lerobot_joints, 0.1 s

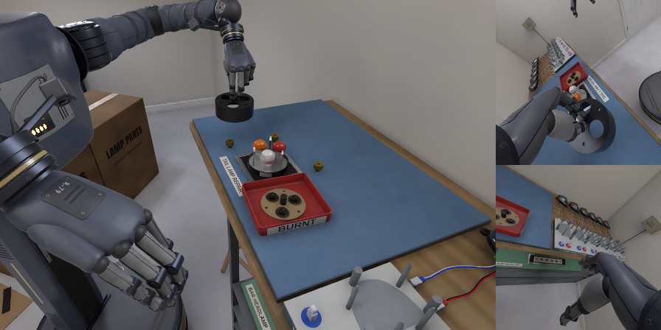R joints 69 70 -44 136 70 -95 58, 430 -262 208, 0 0 -100, 100 0 0, 96, tips 15 -12 123, 21 106 124, 4 106 125, -13 107 122, -28 104 102. L joints 99 88 -88 113 117 -70 -38, 420 339 175, 0 0 -100, -46 89 1, 6, tips 15 -35 124, 25 -56 126, 6 -57 125, -10 -41 57, -21 -40 52. Torso joints 691. Base. Camera 595 -430 497, -14 79 -59, 98 18 1
{"right_j1.pos": 68.8, "right_j2.pos": 69.6, "right_j3.pos": -44.5, "right_j4.pos": 136.2, "right_j5.pos": 70.2, "right_j6.pos": -95.1, "right_j7.pos": 58.0, "right_grip.pos": 100, "right_thumb_x.pos": 15.0, "right_thumb_y.pos": -12.0, "right_thumb_z.pos": 123.1, "right_index_x.pos": 21.1, "right_index_y.pos": 105.7, "right_index_z.pos": 124.2, "right_middle_x.pos": 4.0, "right_middle_y.pos": 106.3, "right_middle_z.pos": 125.3, "right_ring_x.pos": -12.5, "right_ring_y.pos": 106.7, "right_ring_z.pos": 121.6, "right_little_x.pos": -28.1, "right_little_y.pos": 104.4, "right_little_z.pos": 102.2, "left_j1.pos": 98.8, "left_j2.pos": 87.7, "left_j3.pos": -88.1, "left_j4.pos": 113.3, "left_j5.pos": 116.8, "left_j6.pos": -70.2, "left_j7.pos": -38.4, "left_grip.pos": 7, "left_thumb_x.pos": 15.0, "left_thumb_y.pos": -35.3, "left_thumb_z.pos": 124.1, "left_index_x.pos": 24.5, "left_index_y.pos": -56.1, "left_index_z.pos": 125.6, "left_middle_x.pos": 5.9, "left_middle_y.pos": -57.2, "left_middle_z.pos": 125.3, "left_ring_x.pos": -9.9, "left_ring_y.pos": -41.0, "left_ring_z.pos": 57.3, "left_little_x.pos": -21.3, "left_little_y.pos": -40.3, "left_little_z.pos": 52.0, "t1.pos": 691.1, "forward.pos": 0.0, "left.pos": 0.0, "turn_left.pos": 0.0}

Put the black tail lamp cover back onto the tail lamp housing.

{"right_j1.pos": 68.6, "right_j2.pos": 69.8, "right_j3.pos": -44.5, "right_j4.pos": 136.4, "right_j5.pos": 70.1, "right_j6.pos": -94.8, "right_j7.pos": 58.1, "right_grip.pos": 100, "right_thumb_x.pos": 14.9, "right_thumb_y.pos": -12.0, "right_thumb_z.pos": 123.1, "right_index_x.pos": 21.1, "right_index_y.pos": 105.6, "right_index_z.pos": 124.3, "right_middle_x.pos": 3.9, "right_middle_y.pos": 106.3, "right_middle_z.pos": 125.3, "right_ring_x.pos": -12.6, "right_ring_y.pos": 106.7, "right_ring_z.pos": 121.6, "right_little_x.pos": -28.2, "right_little_y.pos": 104.3, "right_little_z.pos": 102.2, "left_j1.pos": 101.0, "left_j2.pos": 78.7, "left_j3.pos": -91.0, "left_j4.pos": 110.2, "left_j5.pos": 114.8, "left_j6.pos": -66.9, "left_j7.pos": -33.0, "left_grip.pos": 0, "left_thumb_x.pos": 16.9, "left_thumb_y.pos": -55.3, "left_thumb_z.pos": 116.7, "left_index_x.pos": 21.7, "left_index_y.pos": -46.2, "left_index_z.pos": 121.8, "left_middle_x.pos": 5.4, "left_middle_y.pos": -47.3, "left_middle_z.pos": 120.4, "left_ring_x.pos": -10.5, "left_ring_y.pos": -41.5, "left_ring_z.pos": 56.9, "left_little_x.pos": -21.0, "left_little_y.pos": -40.7, "left_little_z.pos": 51.6, "t1.pos": 692.5, "forward.pos": 0.0, "left.pos": 0.0, "turn_left.pos": 0.0}
